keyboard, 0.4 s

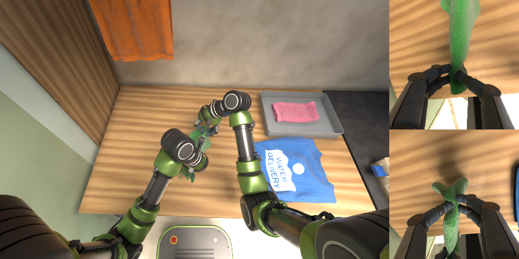R 45 688 430, -12 99 2, 97 12 -21, 4, tips 0 -11 143, 12 11 145, -12 11 145. L -18 688 279, -16 95 28, 90 25 -35, 4, tips 0 10 142, 12 -12 145, -12 -10 144. Base. Head 0 57. Camera 860, 0 84 54, 100 0 0

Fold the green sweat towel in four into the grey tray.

R> d10 r3 s3 i1 e5 j3 x4 L> a12 r4 w9 i7 e9 j4 x4
